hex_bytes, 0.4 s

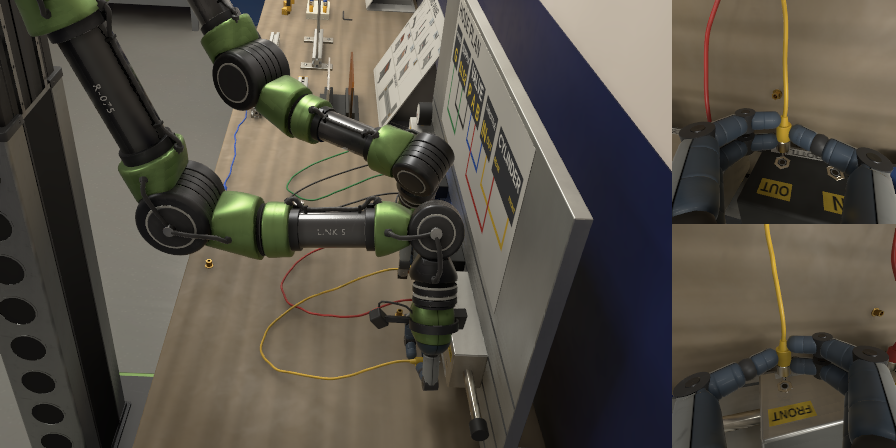R 163 748 700, 0 98 21, -7 -21 98, 8, tips 0 -14 128, 12 11 130, -12 12 130. L 164 749 914, 0 98 -21, 7 21 98, 8, tips 0 13 128, 12 -12 130, -12 -12 130. Base. Camera 826, 3 58 81, 100 -5 0

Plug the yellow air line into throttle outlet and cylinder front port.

7F07FD7FD800800800FFF8008008008008008008008008007F77FD804800800800FFF800800800800800800800800800800800800
